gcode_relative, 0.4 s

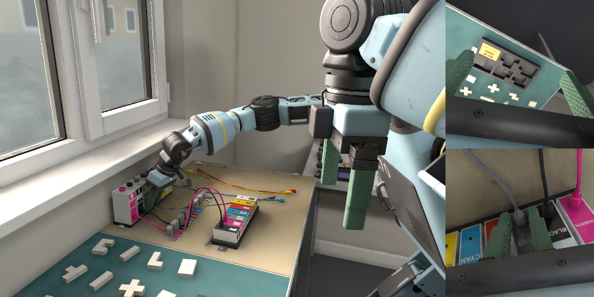R 740 -164 40, 41 1 -91, 28 95 13, 22. L 331 350 340, 1 0 -100, 0 100 0, 110. Base. Camera 453 741 526, 7 -95 -31, -100 -8 1

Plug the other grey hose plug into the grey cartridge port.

T1 G91 G1 X-37.3 Y-12.1 Z46.2 A-0.8 B0.2 C-5.3 S26.4
